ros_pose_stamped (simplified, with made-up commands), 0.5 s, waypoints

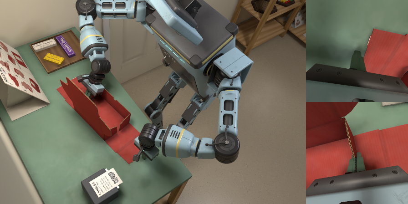R 523 -175 844, 48 5 -87, 9 -100 -1, 2. L 470 239 832, 0 0 -100, 10 -99 0, 0. Base. Camera 934 648 2128, -43 -39 -81, -77 62 11
right_pose: {position: {x: 0.5228, y: -0.1751, z: 0.8441}, orientation: {x: -0.967, y: -0.043, z: -0.250, w: 0.014}}
right_gripper: {position: 0.0024}
left_pose: {position: {x: 0.4696, y: 0.2388, z: 0.8320}, orientation: {x: -0.999, y: -0.050, z: 0.002, w: 0.002}}
left_gripper: {position: 0.0000}
base: {forward: 0.0000, left: 0.0000, turn_left: 0.000}

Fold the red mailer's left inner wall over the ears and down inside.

right_pose: {position: {x: 0.5247, y: -0.1765, z: 0.8348}, orientation: {x: -0.965, y: -0.040, z: -0.259, w: 0.014}}
right_gripper: {position: 0.0004}
left_pose: {position: {x: 0.4700, y: 0.2194, z: 0.8301}, orientation: {x: -0.998, y: -0.055, z: 0.002, w: 0.003}}
